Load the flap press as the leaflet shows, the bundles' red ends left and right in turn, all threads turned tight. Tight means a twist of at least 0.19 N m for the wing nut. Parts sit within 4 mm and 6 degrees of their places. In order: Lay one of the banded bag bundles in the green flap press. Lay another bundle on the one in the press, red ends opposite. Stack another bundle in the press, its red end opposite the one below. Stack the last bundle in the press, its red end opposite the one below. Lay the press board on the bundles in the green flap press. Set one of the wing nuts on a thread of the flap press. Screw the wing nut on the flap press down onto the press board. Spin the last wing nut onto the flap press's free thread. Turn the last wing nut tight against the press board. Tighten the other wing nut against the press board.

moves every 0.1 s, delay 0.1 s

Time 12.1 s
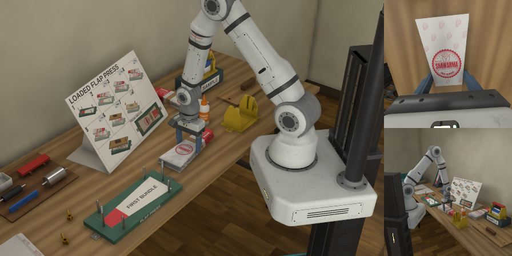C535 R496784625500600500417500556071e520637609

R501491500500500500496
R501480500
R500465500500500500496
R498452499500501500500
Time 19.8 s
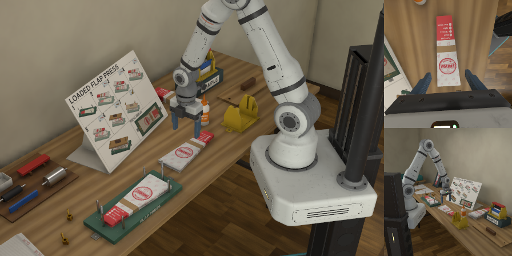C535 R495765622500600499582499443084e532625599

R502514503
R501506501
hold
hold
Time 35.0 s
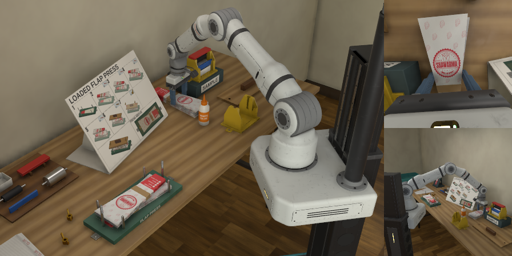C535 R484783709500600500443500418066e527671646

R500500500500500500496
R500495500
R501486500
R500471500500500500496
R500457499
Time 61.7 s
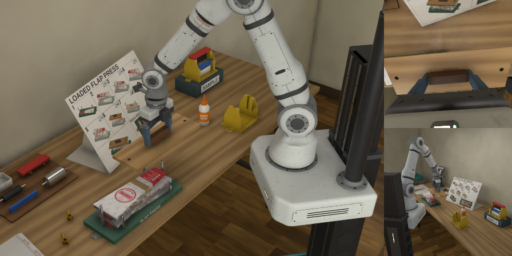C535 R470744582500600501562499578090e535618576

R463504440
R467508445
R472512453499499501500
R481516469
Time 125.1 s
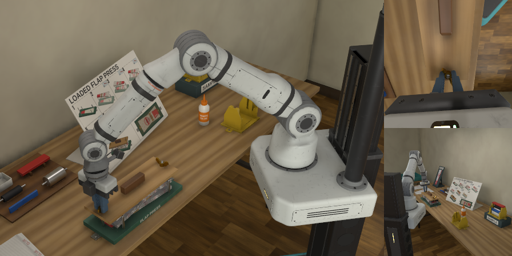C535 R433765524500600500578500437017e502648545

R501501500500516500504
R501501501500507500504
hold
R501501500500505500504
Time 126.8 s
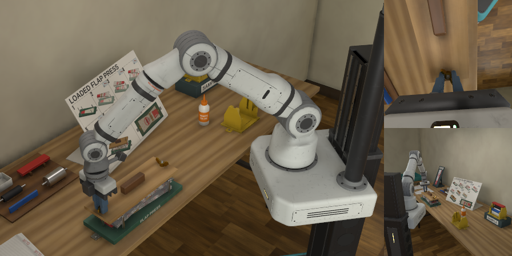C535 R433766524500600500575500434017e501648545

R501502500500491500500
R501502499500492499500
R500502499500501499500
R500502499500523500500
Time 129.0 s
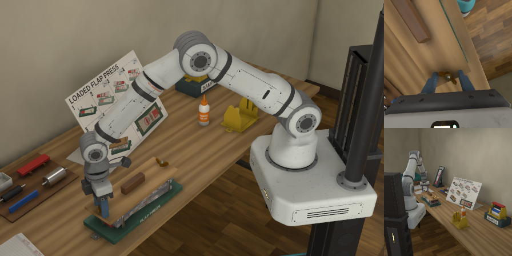C535 R433765524500600500548500412050e502647545

R500466500
R500455500500500500522
R500449500
R500450500500500500509
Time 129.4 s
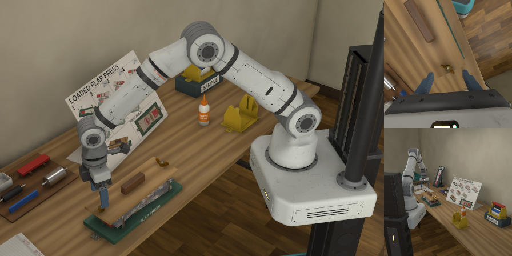C535 R433751524500600500548500412075e506642547

R500461500
R500474500
R500487500
hold
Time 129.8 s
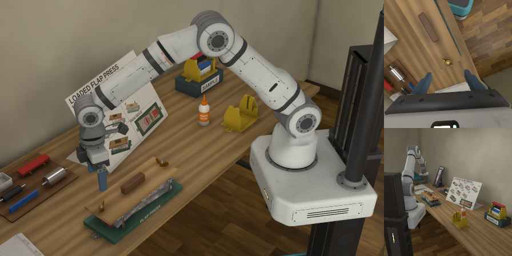C535 R433736523500600500548500413080e512635548

hold
hold
hold
hold
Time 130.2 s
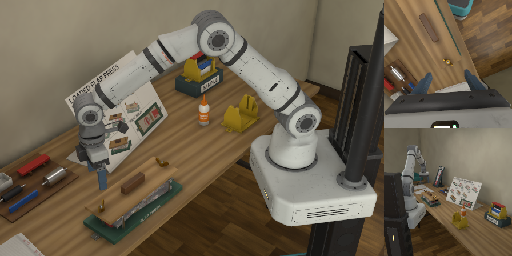C535 R433736524500600500548500413080e512635549

hold
hold
hold
hold
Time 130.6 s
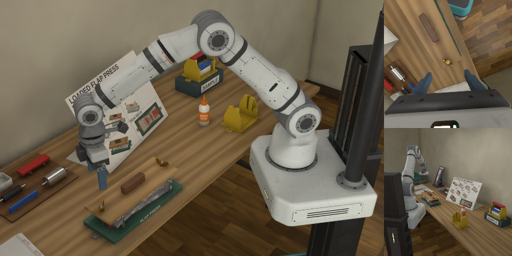C535 R433736524500600500548500413080e512635549

done
